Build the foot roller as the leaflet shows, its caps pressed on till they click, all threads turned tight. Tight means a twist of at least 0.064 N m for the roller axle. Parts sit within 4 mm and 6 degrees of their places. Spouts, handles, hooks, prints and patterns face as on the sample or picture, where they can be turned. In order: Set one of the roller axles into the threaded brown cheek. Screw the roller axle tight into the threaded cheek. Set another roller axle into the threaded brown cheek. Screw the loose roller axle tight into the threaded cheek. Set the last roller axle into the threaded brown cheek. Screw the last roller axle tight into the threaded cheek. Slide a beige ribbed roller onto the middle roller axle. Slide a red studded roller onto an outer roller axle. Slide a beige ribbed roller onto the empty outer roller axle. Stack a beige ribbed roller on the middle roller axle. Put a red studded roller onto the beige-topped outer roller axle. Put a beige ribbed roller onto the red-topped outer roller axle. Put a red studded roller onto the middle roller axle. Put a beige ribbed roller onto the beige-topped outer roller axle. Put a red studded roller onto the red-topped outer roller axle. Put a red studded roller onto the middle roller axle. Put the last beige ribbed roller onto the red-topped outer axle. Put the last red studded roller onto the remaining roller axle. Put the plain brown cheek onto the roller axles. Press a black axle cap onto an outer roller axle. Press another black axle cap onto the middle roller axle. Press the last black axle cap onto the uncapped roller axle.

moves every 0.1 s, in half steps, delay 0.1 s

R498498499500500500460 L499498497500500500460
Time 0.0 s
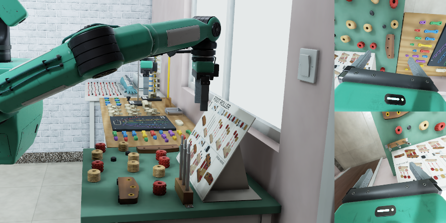C512 R528552541500600500494500600110e463510474 L481562667501600500493500600110e406522722

R492510510500488500460 L496504483500514504460
R483528528500470500460 L491516462500538511460
R473550549500450500460 L486528437502562518460
R464564566500434500466 L483536421507580522460e572484457
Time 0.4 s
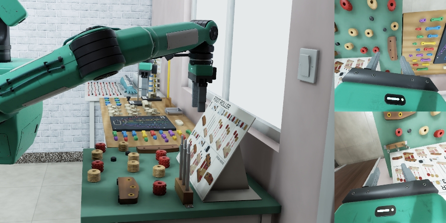C512 R525555545500600500480500598053e464511475 L480565662495600500511500599049e409521721

R462568571500426500500 L484538413510590523461e586480443
R462568571500426500500 L484540413513594522500e590482434
R470554557502442501500 L484540413517594522500e592486426
R477536538502462501500 L485540415521594519500e592488415
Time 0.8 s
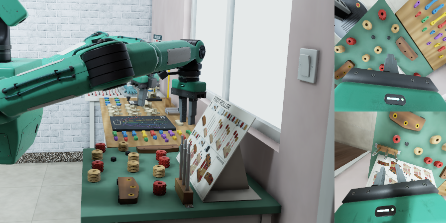C512 R518570560500600500434500575030e468518480 L477574645484597516569500573000e425518711

R487516517500480500500 L490538413523594513500e589490408
R494506504500492500500 L492538414524594509500e576472396
L495538412526594504500e566462388
R496498499 L498538411526594499500e560474388
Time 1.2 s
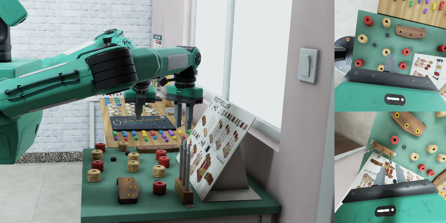C512 R516574563500600500425500566030e470521482 L475582627495591542599500512000e442514692

L500538410526594495500e556490393
L503540409524594492500e549498394
L502540405522594487500e540500400
L502538400520594482500e533502403
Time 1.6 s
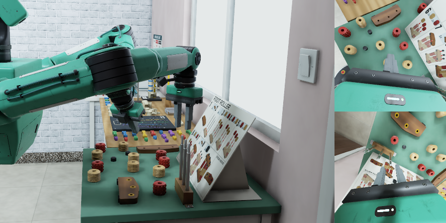C512 R516574563500600500425500566030e470521482 L476591608531581550585501447000e454510669

L501536397515594478500e525504413
L499538397513594477500e525518430
L498538394507594475500e523528445
R499498502 L496538392504594474500
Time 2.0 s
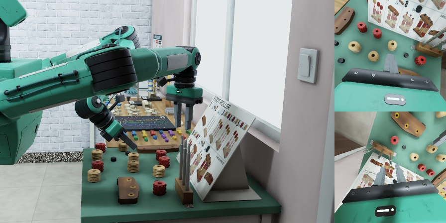C512 R516573563500600500425500566030e470521482 L476599586569568524531501405000e460511649

L493536388497594473500
L488536386495594474500
L486534390490592475500
L484534395485590477500
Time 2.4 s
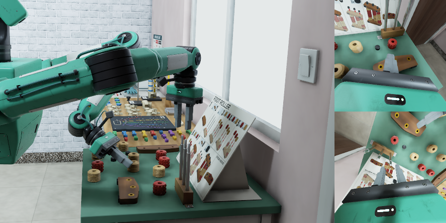C512 R516574563500600500425500566030e470521482 L475607562580553471465501406000e464516640

L482530418487574482500
L488520448491550490500e509546533
L495508474493526495500
hold
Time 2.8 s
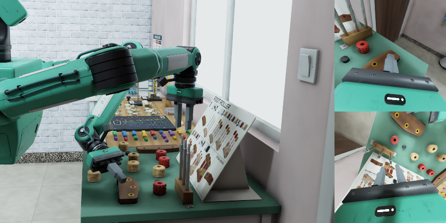C512 R516574563500600500425500566030e470521482 L472613547562542434427501432000e466525643

hold
hold
hold
hold
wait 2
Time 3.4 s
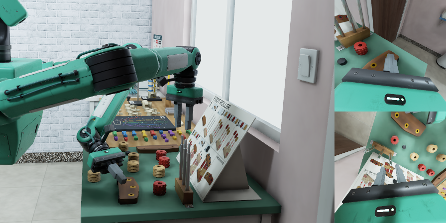C512 R516574563500600500425500566030e470521482 L472613547561541432426500433000e466527645

R496496500 L498496499
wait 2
L497498501
hold
R497502501 L497500501
R497516501 L497508501e503520508
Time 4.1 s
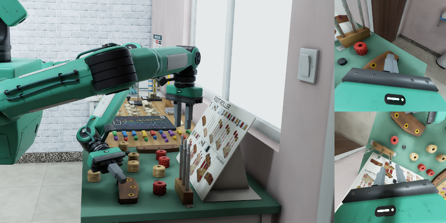C512 R516573563500600500425500566030e470521482 L472613546561541432426500433000e466527645

R499534502 L496516500e507536515
R499556502 L496522500e508546518
R499570502 L496524500e507546520
R497572501 L496520499e505542519
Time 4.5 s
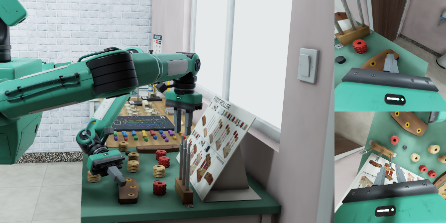C512 R516578563500600500425500566030e471524482 L471615546561541432426500433000e468533647

R497562501 L498514499e502536516
R497540501 L498510499e502532518
R497520501 L498510499e501526513
L497508501e500520511
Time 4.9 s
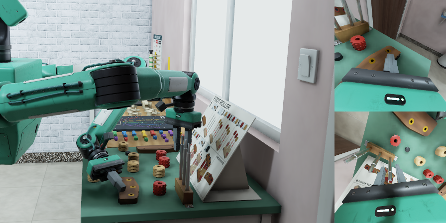C512 R516593564500600500425500566030e472530482 L471619546561541432426500433000e468540650

Le500512506
R500498500500500500470
hold
hold
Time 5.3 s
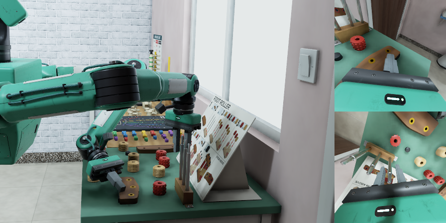C512 R516594564500600500425500566024e473530482 L471619546561539432426500433000e468543652

hold
hold
hold
R498476499 L499510502
R499452497
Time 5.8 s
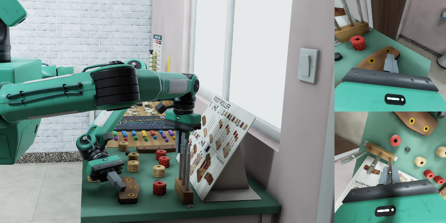C512 R516594564500600500425500566011e473530482 L471619546561539432426500433000e468543652

R498434499
R491434501e491466501
R470450506500502500500
R444472513500504500500
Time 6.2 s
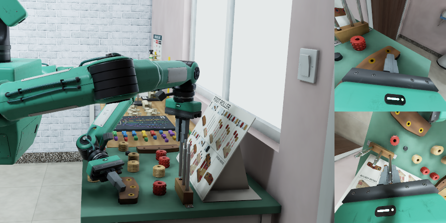C512 R515583564500600500425500566011e471525482 L471619546562539432426500433000e468543652

R416496517500504500500
R398508521500506500500
R389516522500506500500e492486493
R389516522500506500500
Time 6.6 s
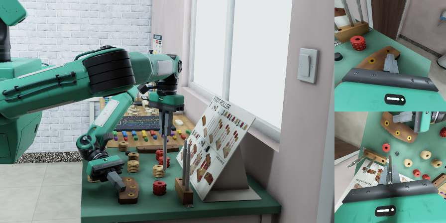C512 R500581567501600500427500568011e469521479 L471619546562539432426500433000e468543652

R400514522499506502500
R414512518
R437510514501504503500
R458508510
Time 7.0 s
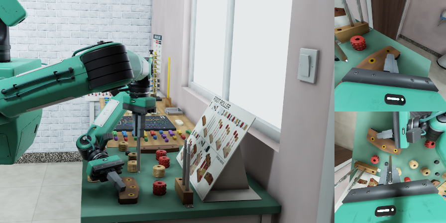C512 R479584571500600500430500571011e468519480 L471619546562539432426500433000e468543652

R474510505500502500500
R487512501
R496510500
R500506500e500498500
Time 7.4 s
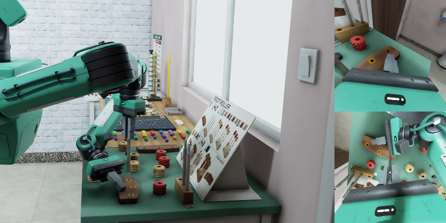C512 R473586572500600500431500572011e469519480 L471619546562539432426500433000e468543652

hold
hold
hold
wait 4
R499502502
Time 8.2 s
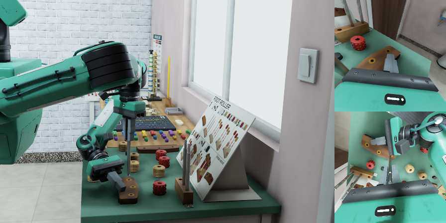C512 R473587572500600500431500572011e469519481 L471619546562539432426500433000e468543652

R499508504
R500512504
R500512504
R499510502
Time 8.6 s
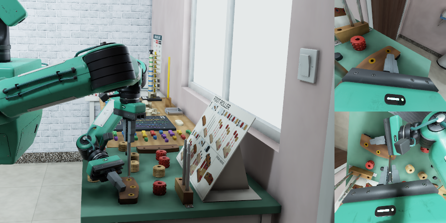C512 R473589573500600500431500572011e469520481 L471619546562539432426500433000e468543652

R497510501
R498510499
R500508500
R500504500
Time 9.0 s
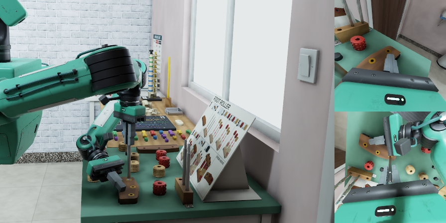C512 R473591573500600500431500572011e470521482 L471619546562539432426500433000e468543652

R500502500
hold
hold
R498502499500522500500
R498502499501548498500
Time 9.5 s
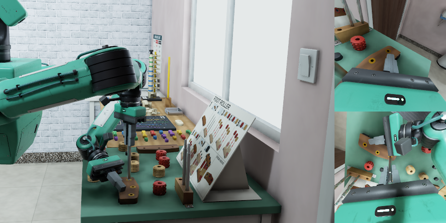C512 R473592573500600500432500573011e470521482 L471619546562539432426500433000e468543652

R498502499501576498500e494482504
R498502499500596500500
R498502499500606500500
R498502499500608500500e492474510
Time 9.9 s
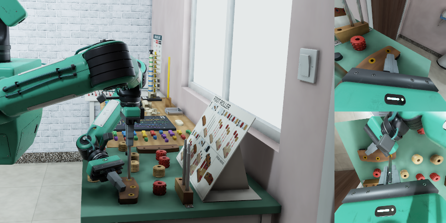C512 R473592573500600500473500596011e469518482 L471619546562539432426500433000e468543652

R498502499500610500500
R498502499498612499500
R498502499498610499500e491470512
R498502499500610500500
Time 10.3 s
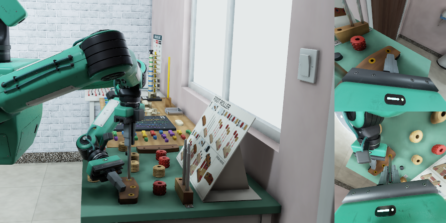C512 R473592573500600501557500582011e467513484 L471619546562539432426500433000e468543652

R496502499498610499500e488466515
R498502499498608499500
R498502499498608499500e487466518
R498502499498610499500
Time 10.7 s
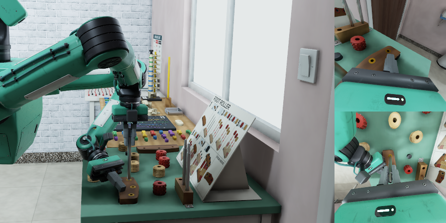C512 R473592573500600501596500527011e465506486 L471619546562539432426500433000e468543652

R496502499500610500500e483464521
R496502499500610500500
R497502501497608501500
R498504499497608501500e480462529
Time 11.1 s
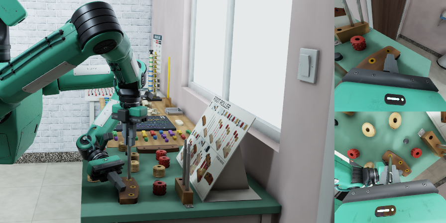C512 R473592573501600501582500442011e461498489 L471619546562539432426500433000e468543652

R496504499500608500500
R496504499500610500500
R496504499498610499500e475460538
R496504499499608502500
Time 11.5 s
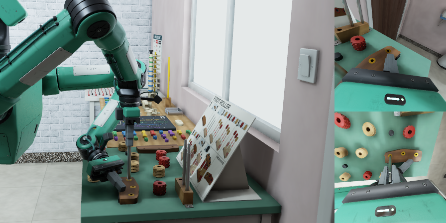C512 R473592573500600501517501401011e456490495 L471619546562539432426500433000e468543652

R496504499500608500500e470460546
R496504499498608499500
R496504499498610499500
R496504499497606501500e480478535
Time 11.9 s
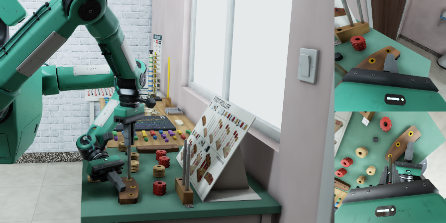C512 R473592573500600501442501418011e449481503 L471619546562539432426500433000e468543652

R496504499497586501500 L498512499
R496504499497564501500e489492524
R496504499498534499500
hold
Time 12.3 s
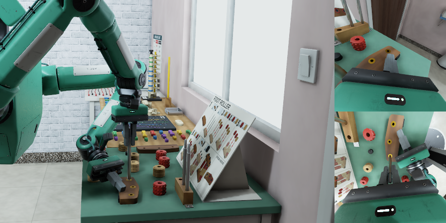C512 R474592573500600501408501462011e445476509 L471619546562539432426500433000e468543652

hold
R500498500500500500500
hold
hold
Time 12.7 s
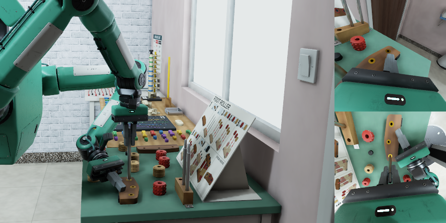C512 R474592573501600501407501464011e444476509 L471619546562539432426500433000e468543652

R498498499
R498500499500498500510
R498502499500482500500
R496504499499460502500
R496502499499430502500
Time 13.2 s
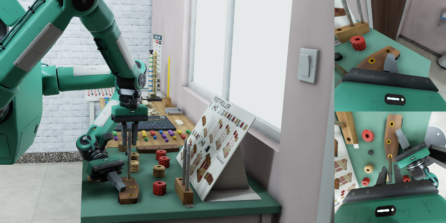C512 R474592573501600501408501460021e444476509 L471619546562539432426500433000e468543652

R498500499500406500500
R500500500501394498500
R500500500500392500500
R498498499500392500500
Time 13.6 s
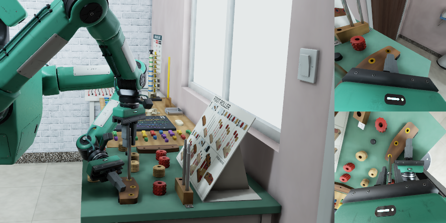C512 R473592573500600500448500414021e451483501 L471619546562539432426500433000e468543652

R500498500500392500500
R500500500502392501500
R500500500502392501500e525542473
R499500497500392500500
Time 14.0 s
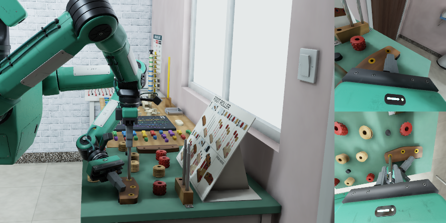C512 R473592573500600500523500403021e458493494 L471619546562539432426500433000e468543652

R498498499500394500500
R498500499500392500500
R500500500500392500500e520538482
R500500500500392500500
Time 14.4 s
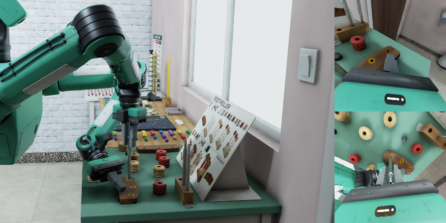C512 R473592573500600500585500447021e462501489 L471619546562539432426500433000e468543652

R499498502500392500500
R498500499500392500500e516538487
R498500499500392500500
R498500499499392502500e512530490
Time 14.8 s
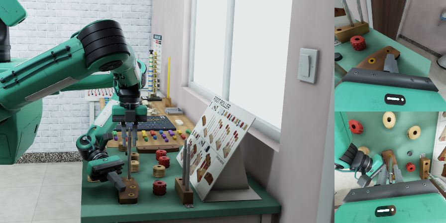C512 R473592573501600500597499522021e466508486 L471619546562539432426500433000e468543652

R498498499499392502500
R500498500500392500500
R500500500500390500500e510530491
R500500500500392500500
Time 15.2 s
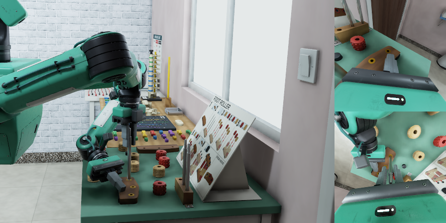C512 R473592573500600500553500585021e468515483 L471619546562539432426500433000e468543652

R499498502500392500500
R498500499500392500500e508526497
R498500499500392500500
R498500499500408500500
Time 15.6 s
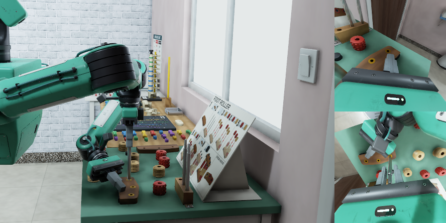C512 R473592573500600500478500598021e470520482 L471619546562539432426500433000e468543652

R500500500499432502479
R500498500500478500500e501502503
R498498499500524500500
R497498501500566500500
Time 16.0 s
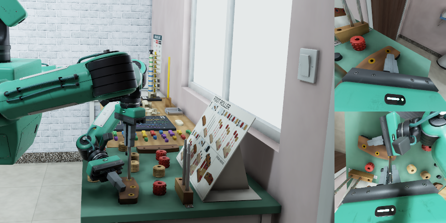C512 R473592573500600500436500577011e471523481 L471619546562539432426500433000e468543652

R498498499500594500500e493478506
R498498499500606500500
R498498499500608500500
R498498499500608500500e493474508
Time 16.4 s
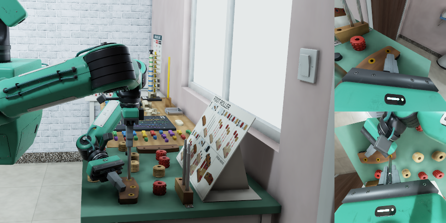C512 R473593573500600501490499600011e469519482 L471619546562539432426500433000e468543652

R498500499500608500500
R498500499500608500500
R498500499500608500500e489472511
R498500499500608500500
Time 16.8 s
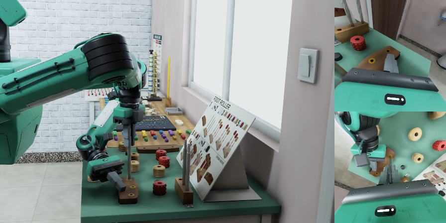C512 R473593573500600501563499577011e468514483 L471619546562539432426500433000e468543652

R498500499500608500500
R498500499498610499500e489466513
R498500499498608499500
R498500499500610500500e485464516
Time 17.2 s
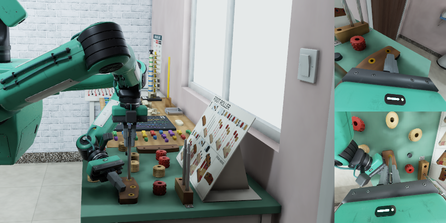C512 R473593573500600501599500510011e465507486 L471619546562539432426500433000e468543652

R496500499500608500500
R496500499499608502500
R496500499499608502500e483464523
R496500499499610502500
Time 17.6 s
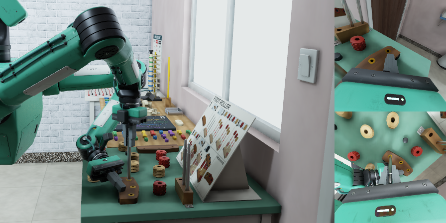C512 R473593573501600501578500437011e462500489 L471619546562539432426500433000e468543652

R496500499497610501500
R496500499497608501500
R498500499500608500500e475460533
R496500499500608500500
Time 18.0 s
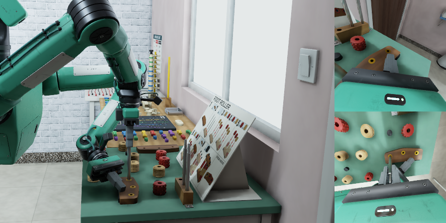C512 R473593573500600501510501401011e457492494 L471619546562539432426500433000e468543652

R496500499498608499500
R496500499498608499500
R498500499497608501500
R498502499497608501500
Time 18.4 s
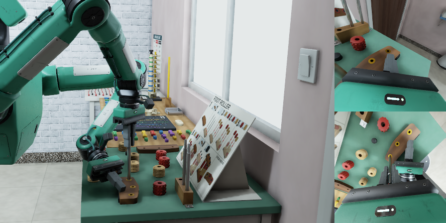C512 R473592573500600501437501422011e451483501 L471619546562539432426500433000e468543652

R496502499497608501500
R496500500497592501500
R496500500497568501500
R496500499497538501500
